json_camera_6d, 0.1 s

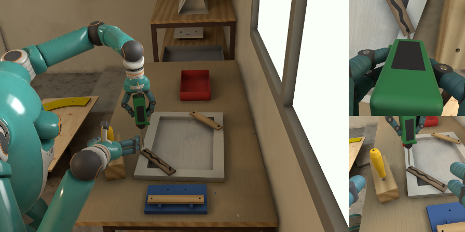R -168 73 1061, 15 -17 97, 99 4 -14, 100, tips 0 -59 145, 12 58 146, -12 58 147. L -123 -14 1308, 7 85 52, -98 15 -12, 35, tips 0 27 144, 12 -25 146, -12 -25 146. Base. Camera 870, -5 -85 -52
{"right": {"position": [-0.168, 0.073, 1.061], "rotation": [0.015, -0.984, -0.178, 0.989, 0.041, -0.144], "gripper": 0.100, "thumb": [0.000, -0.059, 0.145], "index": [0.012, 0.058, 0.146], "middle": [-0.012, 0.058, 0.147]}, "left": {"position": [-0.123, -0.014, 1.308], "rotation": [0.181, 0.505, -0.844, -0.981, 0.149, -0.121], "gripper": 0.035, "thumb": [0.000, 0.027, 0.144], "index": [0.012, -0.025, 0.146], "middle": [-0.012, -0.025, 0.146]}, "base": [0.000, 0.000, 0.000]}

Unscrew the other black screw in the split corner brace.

{"right": {"position": [-0.168, 0.074, 1.061], "rotation": [0.016, -0.984, -0.177, 0.989, 0.042, -0.143], "gripper": 0.100, "thumb": [0.000, -0.059, 0.145], "index": [0.012, 0.058, 0.146], "middle": [-0.012, 0.058, 0.146]}, "left": {"position": [-0.123, -0.013, 1.309], "rotation": [0.180, 0.506, -0.844, -0.982, 0.147, -0.121], "gripper": 0.020, "thumb": [0.000, -0.008, 0.128], "index": [0.012, 0.002, 0.135], "middle": [-0.012, 0.002, 0.135]}, "base": [0.000, 0.000, 0.000]}
